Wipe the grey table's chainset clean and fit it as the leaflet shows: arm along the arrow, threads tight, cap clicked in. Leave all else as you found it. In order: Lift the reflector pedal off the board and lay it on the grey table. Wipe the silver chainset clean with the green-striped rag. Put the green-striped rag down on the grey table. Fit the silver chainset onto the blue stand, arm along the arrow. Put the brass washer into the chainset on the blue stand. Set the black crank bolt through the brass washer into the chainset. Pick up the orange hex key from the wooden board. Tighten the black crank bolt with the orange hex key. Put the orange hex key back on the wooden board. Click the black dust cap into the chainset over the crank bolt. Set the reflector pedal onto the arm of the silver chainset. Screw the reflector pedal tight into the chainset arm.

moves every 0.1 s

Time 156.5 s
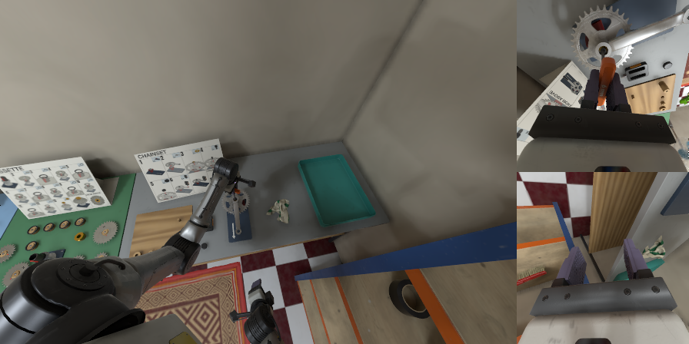C557 R507718249504588547450461577060e557660166 L473687347500600500459500409015e439659274 E535557

hold
L499502500500525500500
L498501500500549500500
L499501499500557500500
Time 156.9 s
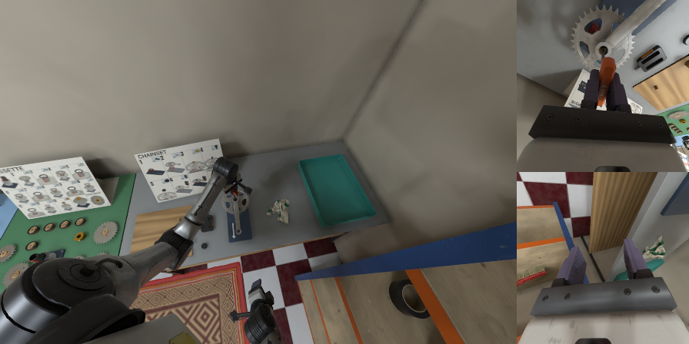C557 R507718249504588547450461577060e557660166 L473687347501600500423501437015e433658277 E535557

L500501498501558501500
L502502499501558501500
L502502500500558501500
L502501501500558501500
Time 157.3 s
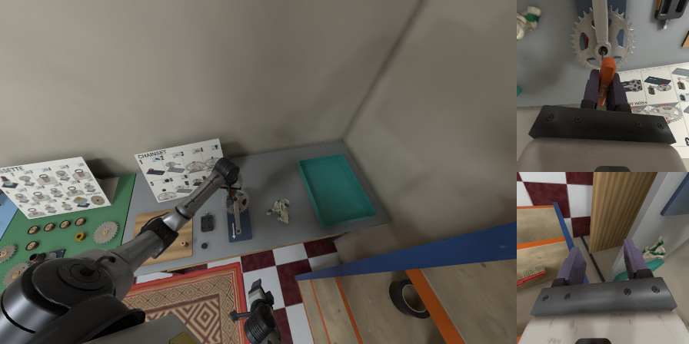C557 R507718249504588547450461577060e557660166 L474687347500600500402500520015e420652286 E535557

L502500502500558500500
L500500502500558500500
L499500502501557500500
L498500500501557500500
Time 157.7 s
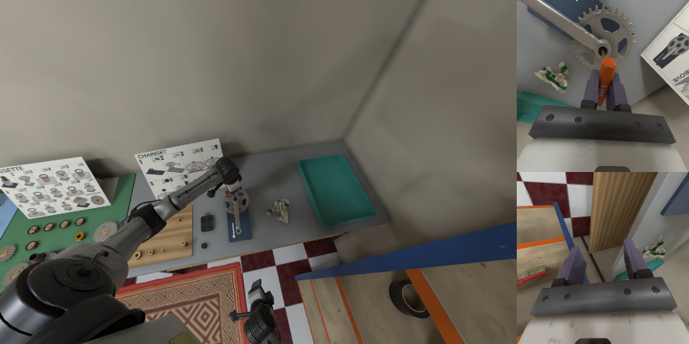C557 R507718249504588547450461577060e557660166 L473687347500600499453501588015e411644295 E535557

L498500499501557500500
L499499498501558500500
L501499498501558501500
L502499499500558501500
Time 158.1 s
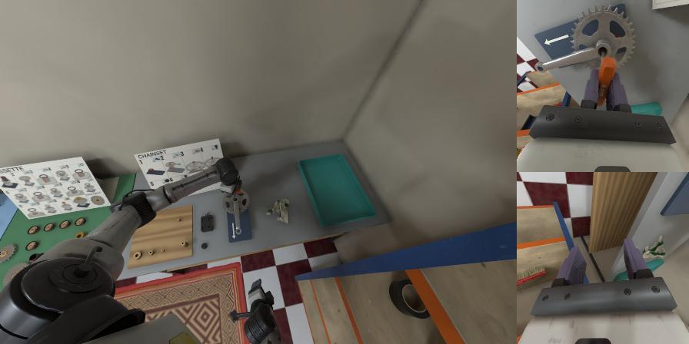C557 R507718249504588547450461577060e557660166 L473687347500600501538499592015e404635302 E535557

L502499500500557501500
L501499500500557500500
L500499500500558500500
L500499500500558500500
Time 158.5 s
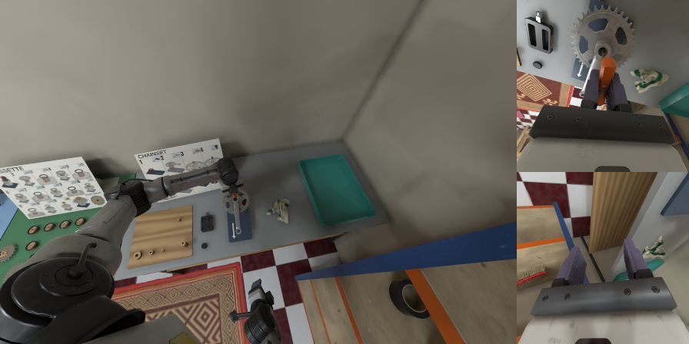C557 R507718249504588547450461577060e557660166 L473687347500600500596500529015e402628309 E535557

L500499500500553500500
L500499500500533499500
hold
hold
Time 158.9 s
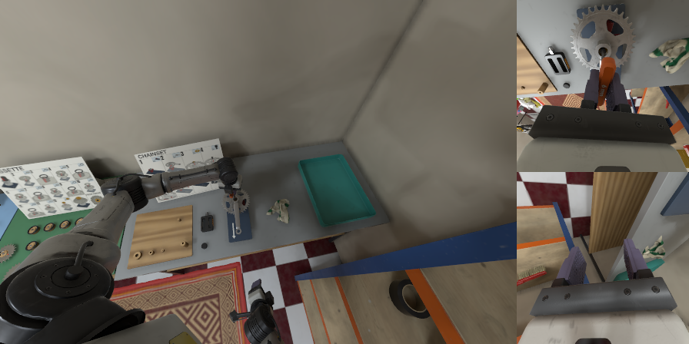C557 R507718249504588547450461577060e557660166 L473687347500600500599500489015e401624312 E535557

L501499500500500500500
hold
L500495500
L500491500500496500500
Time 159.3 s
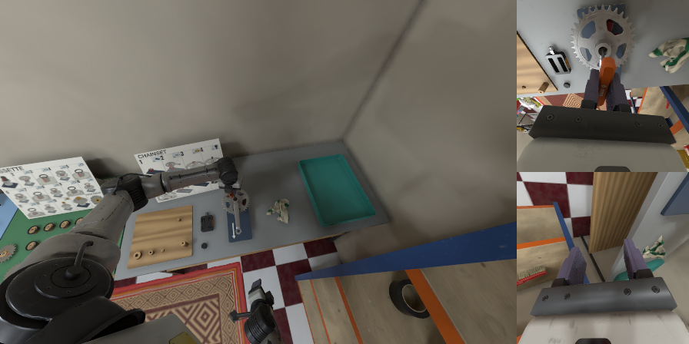C557 R507718249504588547450461577060e557660166 L473686347500600501600500490015e401624312 E535557

L500493500499476500500e500506495
L500499500499455500500
L500501499500446500500
L500500500500444500500
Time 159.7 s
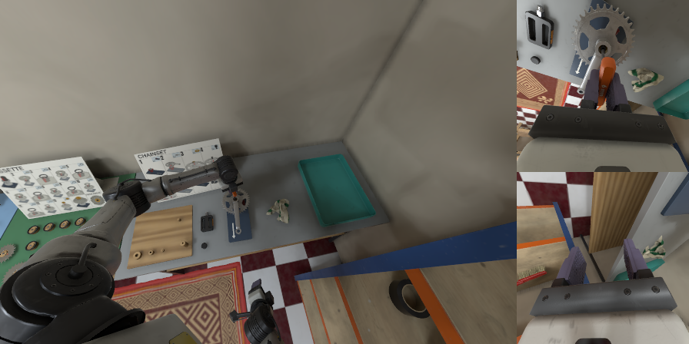C557 R507718249504588547450461577060e557660166 L473685347500600500584500554015e402628309 E535557

L500500501500444500500
L501501500500444500500
L501500500500443500500e508518485
L500500501500444500500
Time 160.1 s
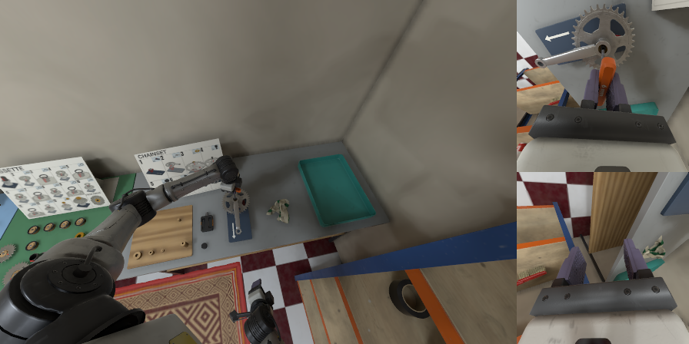C557 R507718249504588547450461577060e557660166 L474685347501600500514500599015e404635303 E535557

L500501500500444500500
L500500500500444500500
L500500500500444500500
L500500501499444500500
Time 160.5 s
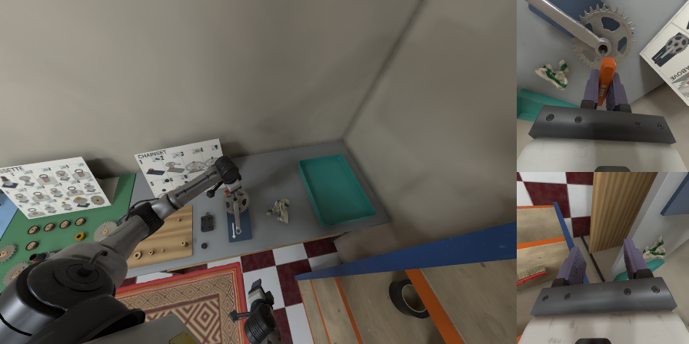C557 R507718249504588547450461577060e557660166 L473685347501600500434500575015e409643296 E535557

L500500501499444500500e521520480
L500500500500444501500
L500501500500444501500
L499501500500444500500
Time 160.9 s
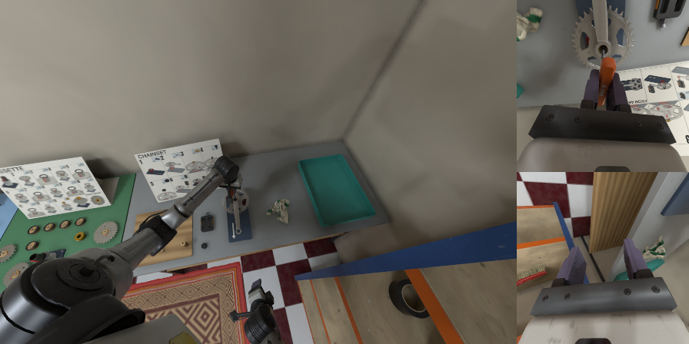C557 R507718249504588547450461577060e557660166 L473686347500600500400500499015e419651288 E535557

L500500500500444500500
L500500500500444501500
L500500501500444501500
L500500500500448500500
